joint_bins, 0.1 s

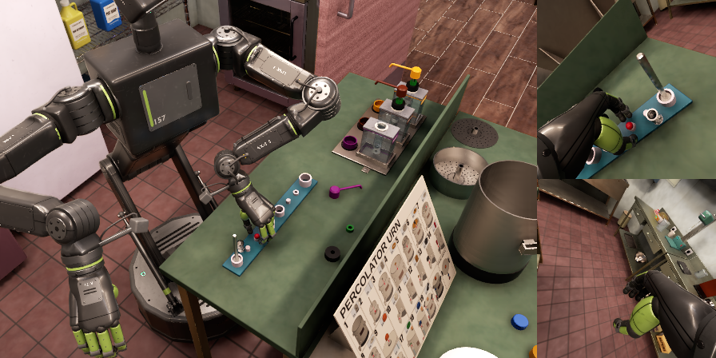R joints 107 67 -96 98 -112 76 -126, 541 -398 264, 1 0 -100, 93 -37 1, 50, tips 15 14 124, 21 79 125, 4 80 125, -12 80 122, -27 82 109. L joints 86 16 -118 119 39 -88 127, 392 34 28, 1 1 -100, -98 -19 -1, 31, tips 15 -24 124, 24 -70 125, 6 -70 125, -10 -40 66, -22 -39 59. Torso joints 394. Base. Camera 1016 -423 1066, -54 43 -73, 63 78 -1

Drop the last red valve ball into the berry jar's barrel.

128 128 128 128 128 128 128 134 128 128 128 128 128 128 128 128 128 128 128 128 128 128 128 128 128 128 128 128 128 128 69 128 124 129 128 131 128 128 131 128 128 128 128 128 128 128 128 128 128 128
